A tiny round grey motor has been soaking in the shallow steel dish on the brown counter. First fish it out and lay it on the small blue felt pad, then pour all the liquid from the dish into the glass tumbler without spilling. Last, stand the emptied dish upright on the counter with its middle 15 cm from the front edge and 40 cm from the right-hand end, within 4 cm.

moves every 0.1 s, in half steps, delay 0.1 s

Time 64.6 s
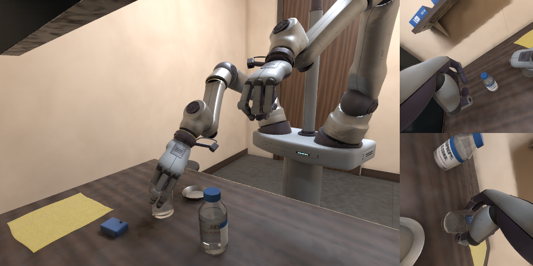C513 R470576393450587507487500401058t517512637i526588638m506586638r489528571 L530527376490599487558517580000t517461613i524436614m505463598r489469588

Rt500498500i500501500m500501500
Rt500498500i500502500m500502500
Rt500497500i500503500m500503500
Rt500493500i501508500m500511500r500500507
Rt500488500i501513500m500515500r500501510
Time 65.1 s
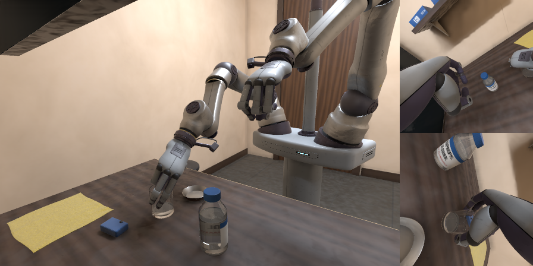C513 R470576393450587507487500401068t517508637i526592638m506591638r489528572 L530527376490599487558517580000t517461613i524436614m505463598r489469588

Rt500485500i501515500m500517500r500501512
Rt500487499i501512500m500515499r500502510
Ri501508500r500502507
Rt500498500i500505500m500504500
Rr500501502
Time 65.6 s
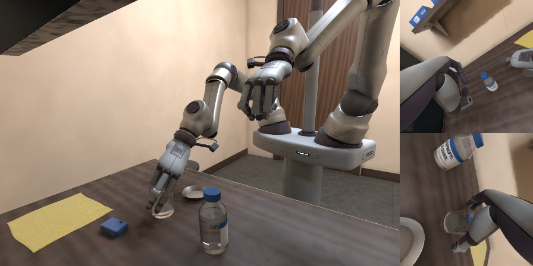C513 R470576393450587507487500401104t517491636i528610638m505612638r489530587 L530527376490599487558517580000t517461613i524436614m506463598r489469588

hold
hold
hold
hold
hold
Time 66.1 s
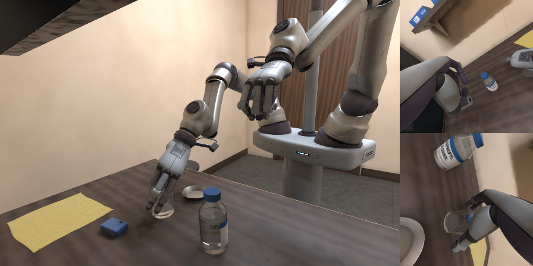C513 R470576393450587507487500401104t517492637i528611638m505612638r489531588 L530527376490599487558517580000t517461613i524436614m505463598r489469588

R503492500
R506478500
R508458500
R514440500
R517430511
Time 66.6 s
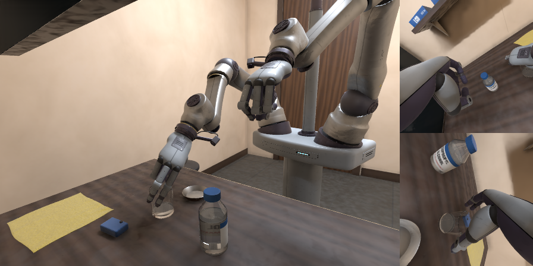C513 R472568393450587507487500401104t517492637i528611638m505612638r489531588 L530527376490599487558517580000t517461613i524436614m506463598r489469588

R514424531
R510430552
R506438568
R504448575
R504452575
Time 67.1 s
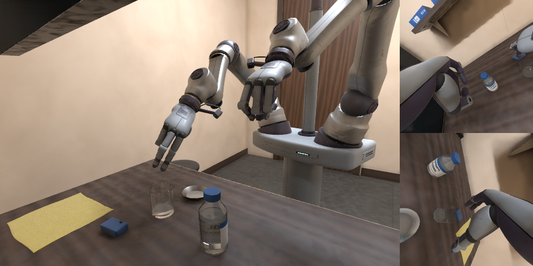C513 R474549407450586506487500401104t517492637i528611638m506612638r489531588 L530527376490599487558517580000t517461613i524436614m506463598r489469588

R504460561
R501472547
R501486527
R500494511
hold
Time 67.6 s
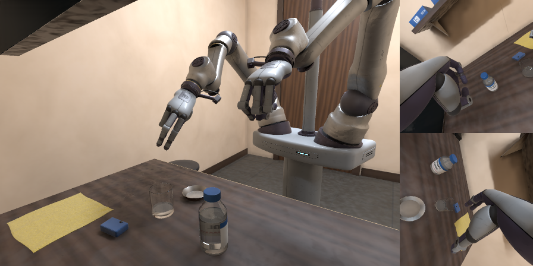C513 R474542417450587506487500401104t517492637i528611638m505612638r489531588 L530527376490599487558517580000t517461613i524436614m506463598r489469588

hold
hold
hold
hold
hold
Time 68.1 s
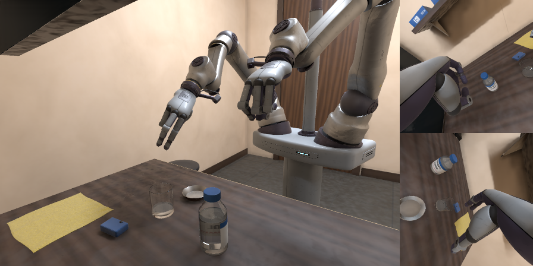C513 R474542417450587507487500401104t517492637i528611638m506612638r489531588 L530527376490599487558517580000t517461613i524436614m505463598r489469588

hold
hold
hold
hold
hold
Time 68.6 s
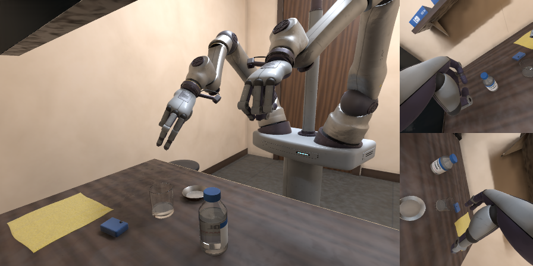C513 R474542417450587507487500401104t517492637i528611638m505612638r489531588 L530527376490599487558517580000t517461613i524436614m505463598r489469588

hold
hold
hold
hold
hold
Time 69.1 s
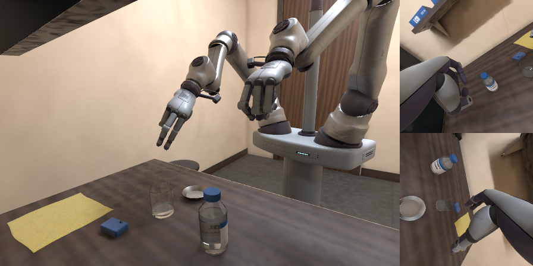C513 R474542417450587507487500401104t517492637i528611638m505612638r489531588 L530527376490599487558517580000t517461613i524436614m506463598r489469588

done
